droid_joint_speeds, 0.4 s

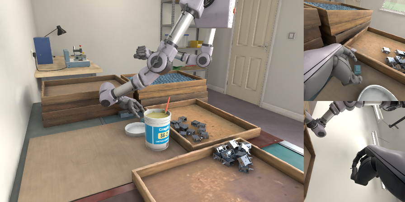R joints 0 -2 106 98 -65 -142, 495 -7 325, 81 58 -5, -48 71 52, 0, tips 15 41 108, 21 50 109, 5 44 65, -12 41 58, -28 39 53. L joints 18 19 40 -134 104 91, 306 267 42, -67 2 -74, -8 99 10, 31, tips 15 -15 124, 23 -78 126, 5 -43 74, -11 -40 66, -27 -37 60. Torso joints 591. Base. Camera -175 1177 476, 39 -86 -33, -91 -41 0

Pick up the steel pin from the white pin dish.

[0.00, 0.00, 0.00, 0.00, 0.00, 0.00, 1.00, 0.000, 0.000, 0.000, 0.000, 0.000, 0.000, 0.000, 0.000, 0.000, 0.000, 0.000, 0.000, 0.000, 0.000, 0.000, 0.05, -0.06, -0.23, -0.08, -0.16, -0.11, 0.68, 0.000, 0.000, 0.000, 0.000, 0.000, 0.000, 0.000, 0.000, 0.000, 0.000, 0.000, 0.000, 0.000, 0.000, 0.000, 0.000, 0.000, 0.000, 0.000]
